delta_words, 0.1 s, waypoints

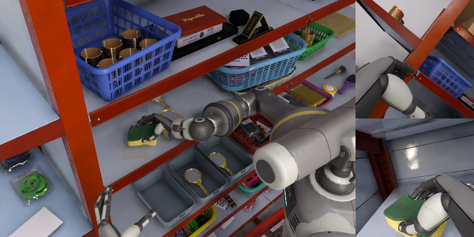R -104 783 780, -82 53 -19, -37 -26 89, 45, tips 13 9 105, 18 66 105, 3 66 106, -11 64 103, -24 60 92. L -84 577 377, 33 1 95, 91 27 -32, 81, tips 13 10 103, 18 -89 104, 3 -89 105, -11 -90 102, -24 -88 86. Camera 1976, 1 68 73, 100 -2 0

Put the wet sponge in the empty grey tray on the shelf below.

R right 34 down 31 near 81 tipaway 1 cw 9 tipleft 8 close 16t500507500i500497500m500497499r500498499l501499500 L right 0 tipaway 0
